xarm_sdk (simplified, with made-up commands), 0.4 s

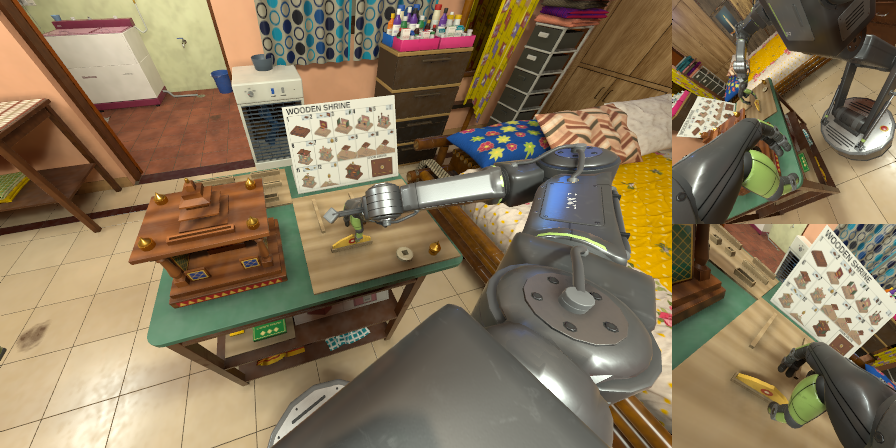R 416 -326 848, 0 -1 -100, 95 -31 0, 45, tips 15 16 124, 24 77 125, 6 77 125, -10 40 66, -22 40 59. L 367 291 1039, -2 1 -100, 23 97 0, 33, tips 15 -23 124, 24 -71 125, 6 -71 126, -10 -40 66, -21 -39 60. Base. Head -34 48. Camera 87 -44 1351, 55 -37 -74, -56 -83 0
right.set_servo_cartesian([415.6, -326.1, 847.6, 179.8, 0.3, 72.1])
right.set_gripper_position(403)
right.move_thumb(14.8, 16.3, 124.2)
right.move_index(24.0, 76.7, 125.4)
right.move_middle(6.0, 76.9, 125.0)
right.move_ring(-9.7, 39.8, 66.1)
right.move_little(-21.5, 39.6, 59.0)
left.set_servo_cartesian([367.4, 290.9, 1039.3, 179.9, -1.0, 166.8])
left.set_gripper_position(296)
left.move_thumb(15.5, -22.6, 124.3)
left.move_index(23.9, -70.7, 125.3)
left.move_middle(5.9, -71.3, 125.7)
left.move_ring(-9.9, -40.4, 65.9)
left.move_little(-21.5, -39.1, 59.6)
base.move(0.0, 0.0, 0.0)
head.move(-34.0, 48.0)

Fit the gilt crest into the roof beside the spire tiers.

right.set_servo_cartesian([415.1, -322.8, 820.9, 180.3, 0.2, 72.1])
right.set_gripper_position(296)
right.move_thumb(14.8, 23.7, 124.3)
right.move_index(24.1, 68.0, 125.5)
right.move_middle(6.0, 68.7, 125.2)
right.move_ring(-9.8, 39.7, 66.1)
right.move_little(-21.3, 39.6, 58.7)
left.set_servo_cartesian([367.2, 290.9, 1039.4, 179.9, -1.0, 166.8])
left.set_gripper_position(294)
left.move_thumb(16.1, -23.4, 124.2)
left.move_index(23.8, -70.0, 125.5)
left.move_ring(-9.9, -40.4, 65.7)
left.move_little(-21.3, -39.0, 58.9)
head.move(-33.8, 48.0)
